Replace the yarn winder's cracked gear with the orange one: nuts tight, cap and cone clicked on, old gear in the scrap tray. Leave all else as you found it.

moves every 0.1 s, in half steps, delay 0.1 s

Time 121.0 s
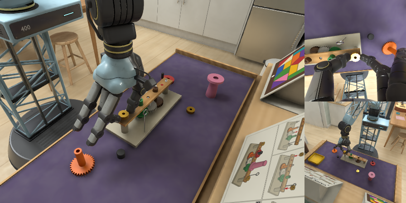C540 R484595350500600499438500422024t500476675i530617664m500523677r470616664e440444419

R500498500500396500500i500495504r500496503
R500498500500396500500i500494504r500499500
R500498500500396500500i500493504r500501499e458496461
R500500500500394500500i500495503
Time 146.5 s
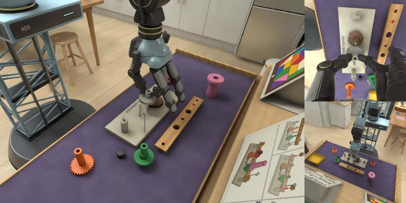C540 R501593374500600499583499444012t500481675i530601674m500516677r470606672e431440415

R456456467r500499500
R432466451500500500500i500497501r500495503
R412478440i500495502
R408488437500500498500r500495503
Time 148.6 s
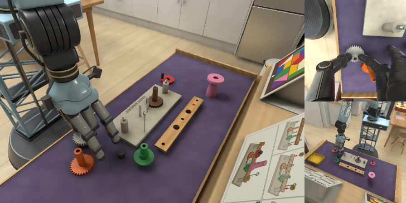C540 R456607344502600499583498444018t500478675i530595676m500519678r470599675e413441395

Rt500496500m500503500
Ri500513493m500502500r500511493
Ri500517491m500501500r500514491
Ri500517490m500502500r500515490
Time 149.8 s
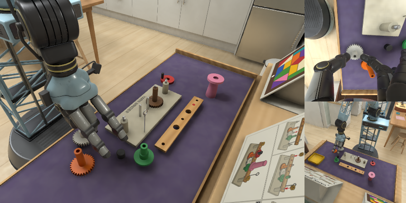C540 R456600344502600498583498444029t500473676i530624657m500525678r470620661e411438398

R531426525m500501500r500503497e480466546
R550428540
R568442553r500505496
R578454559r500503497
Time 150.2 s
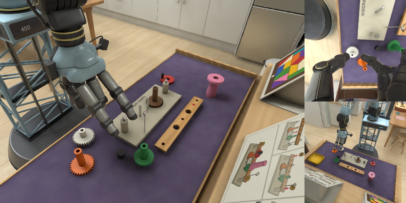C540 R463587349502600498583497444031t500471676i530624657m500526678r470620662e408433406

R583468565502500502500
R585476564r500505496
R585486566r500503497
R585492566
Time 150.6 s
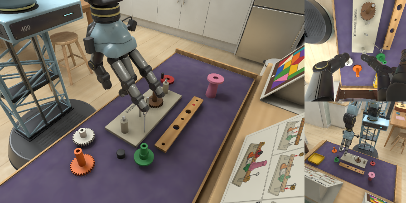C540 R480581362501600499583498444031t500471676i530624657m500526678r470621661e414431414

R585500566502500502500r500505496
R585508566r500503497
R582520563
R573528556r500505496
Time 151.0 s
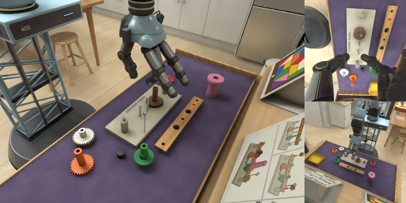C540 R500582377500600500583500444031t500471676i530624657m500526678r470619662e425434419

R550534540r500503497
R528532521
R508520509r500505496
R500506502r500505496
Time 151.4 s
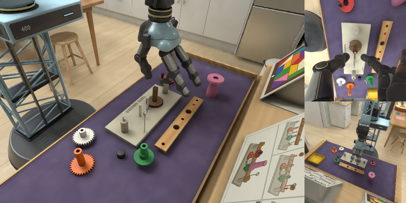C540 R507588383500600500583500444031t500471676i530624657m500526678r470619662e432438420

hold
Rr500503497
R500502500t500501500m500499500
R500512500i500500501m500497500
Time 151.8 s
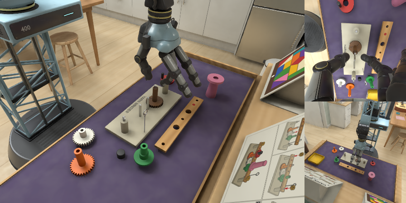C540 R507588383500600500583500444031t500471676i530624657m500526678r470624658e432438420

R500524498t500505499i500496504m500492498r500496503
R500538498t500499500i500501500m500499500r500501500
R500544498t500504499i500498501m500495498r500499501
R500536500t500500501i500501499m500503501r500503498
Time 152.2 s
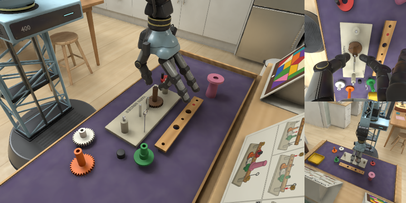C540 R507595383500600500583500444025t500473675i530623658m500522677r470623658e435441418

R500524500i500502498
Rt500499501
hold
hold
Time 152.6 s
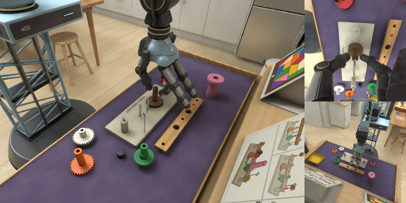C540 R507598383500600500583500444027t500474676i530622659m500524678r470625657e437443417

R500500500t500504500m500497500
Rt500505500m500496500
Rt500505500m500495500
Rt500505500m500495500
Rt500505500m500495500
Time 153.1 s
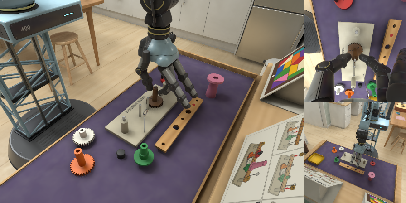C540 R507598383500600500583500444018t500478676i530622659m500520678r470625657e437443417

Rt500502499i500502498m500498499
Rt500505498i500500499m500492497r500497502
Rt500509496i500496503m500486494r500493506
Rt500511495i500493505m500484493r500493506
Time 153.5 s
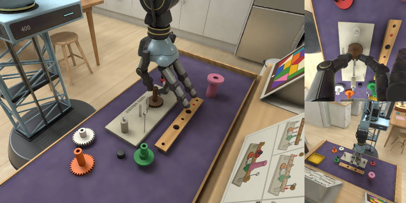C540 R507598383500600500583500444013t500480676i530618663m500517677r470622659e437443417

Rt500511496i500494505m500484494r500492506
Ri500496503r500492506
Ri500498501r500492506
Rr500492505
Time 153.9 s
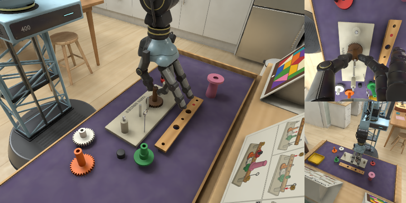C540 R507598383500600500583500444012t500481675i530608670m500517677r470612667e437443417

Rr500492505
Ri500502498r500492505
R500490500r500492505
R500472500
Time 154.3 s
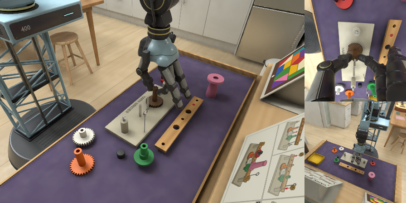C540 R507598383500600500583500444012t500481675i530602674m500517677r470603673e437442417

R500450500
R500434500
R498426500
R498424500
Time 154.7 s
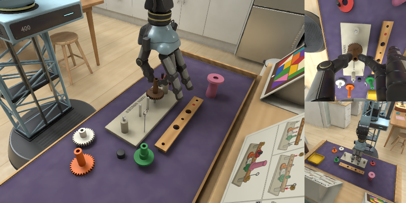C540 R507586383501600499583499444012t500481675i530602674m500517677r470599675e431437421

R496430489502504502500
R495442470502508502500
R488456441500516500500
R483466416500524500500
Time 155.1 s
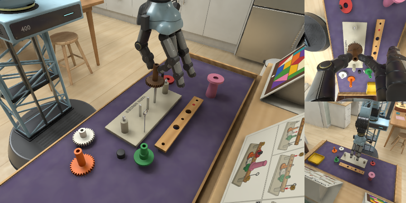C540 R505573377500600500580500439012t500481675i530602674m500517677r470599675e425433422

R478476396500528500500
R478486386500530500500
R478494386498532500500
R478498386498532500500
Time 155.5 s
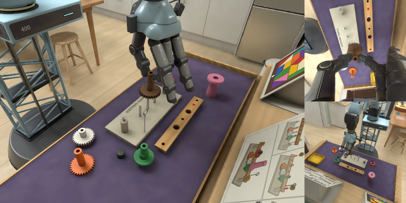C540 R501570355500600500565500424012t500481675i530602674m500517677r470599675e425436415

R476502386498530500500
R476506386498530500500
R476508388498532500500
R478510388498532498500
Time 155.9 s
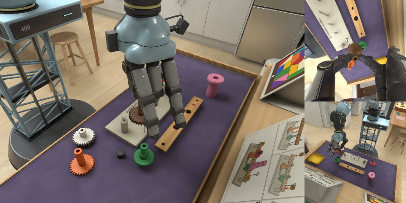C540 R496571332499600499546500411012t500481675i530602674m500517677r470599675e428443405

R476514386498532498500
R476518388498530498500
R477520390498530498500e507552438
R478522390498530498500e505556438
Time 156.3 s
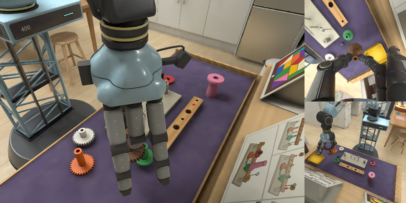C540 R492574312500600499528499404012t500481675i530602674m500517677r470599675e429450396

R476526388498530498500e507562438
R478530390498530498500e509568437
R480538396498530500500e509576437
R479546402498528500500
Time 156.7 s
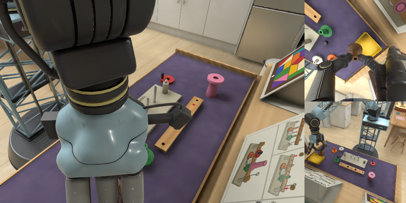C540 R487580286499600498504498400012t500481675i530602674m500517677r470599675e431467379

R484550424498520498500
R490546453498512498500
R496532478496506499500
hold
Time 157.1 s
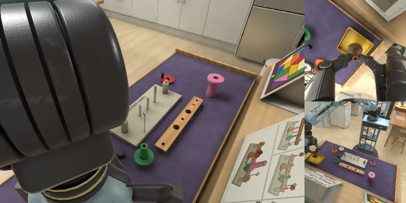C540 R484590275499600498493498400012t500481675i530602674m500517677r470599675e432479371

hold
hold
hold
hold
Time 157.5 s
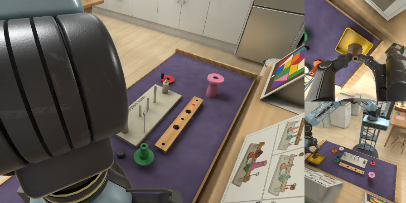C540 R485590275500600497493497400012t500481675i530602674m500517677r470599675e432479371

R502514502
R505530503
R505546503
R505546503
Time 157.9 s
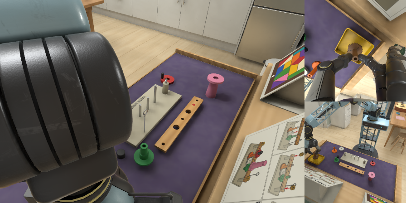C540 R485594275500600497493497400012t500481675i530602674m500517677r470599675e433480371

R502538502
R502526500t500508497i500505497m500488495
R500512500t500503499i500502499m500496499
Rt500499500i500501500m500501500
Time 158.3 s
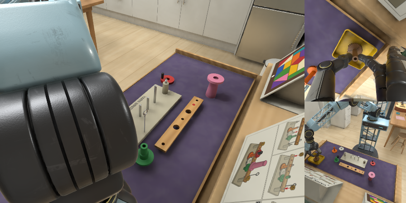C540 R486601275499600497493497400013t500481675i530603674m500517678r470599675e434484370

Ri500499500
Rt500499500
Rt500499500i500498502m500500499
Rt500497500i500501500m500503500r500505497
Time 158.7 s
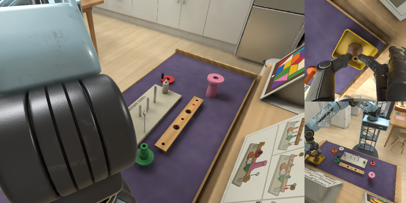C540 R486601275500600497493497400016t500479676i530601674m500519678r470599675e434484370

Rt500495500m500505500
Ri500504498r500505497
Ri500511493r500512492
Ri500516489r500515490
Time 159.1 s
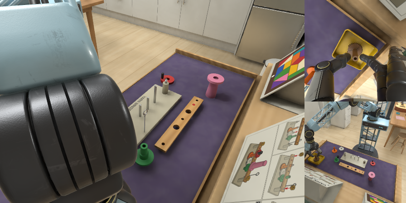C540 R486601275500600497493497400025t500475676i530606672m500523678r470606671e434484370

Ri500512491r500515489
Ri500507495r500511491
Ri500505496
Ri500505496r500504496
